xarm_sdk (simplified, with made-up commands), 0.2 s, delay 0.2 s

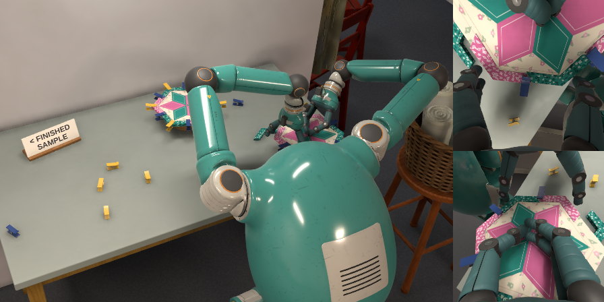R 348 -213 886, -40 72 -57, 90 41 -12, 0, tips 0 -9 144, 12 2 146, -12 -1 143. L 332 -122 870, 0 0 -100, -97 -25 0, 126, tips 0 82 141, 12 -80 143, -12 -80 143. Base. Camera -889 784 2182, 65 -36 -67, -45 -89 5
right.set_servo_cartesian([348.3, -213.1, 886.2, -168.0, -54.4, 104.6])
right.set_gripper_position(0)
right.move_thumb(0.0, -8.9, 143.7)
right.move_index(11.5, 1.5, 145.9)
right.move_middle(-11.5, -0.6, 143.1)
left.set_servo_cartesian([332.3, -122.4, 870.3, -179.9, 0.0, -75.4])
left.set_gripper_position(850)
left.move_thumb(0.0, 82.0, 141.4)
left.move_index(11.5, -80.5, 143.2)
left.move_middle(-11.5, -80.5, 143.0)
base.move(0.0, 0.0, 0.0)

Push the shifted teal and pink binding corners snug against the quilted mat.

right.set_servo_cartesian([347.4, -215.0, 897.4, -167.9, -54.0, 104.5])
right.move_thumb(0.0, -8.4, 143.8)
right.move_index(11.5, 1.4, 145.9)
right.move_middle(-11.5, 4.7, 146.5)
left.set_servo_cartesian([329.2, -103.0, 870.2, -179.9, 0.1, -75.4])
left.move_thumb(0.0, 81.9, 141.5)
left.move_index(11.5, -80.5, 143.6)
left.move_middle(-11.5, -80.8, 143.5)
base.move(0.0, -0.1, 0.0)
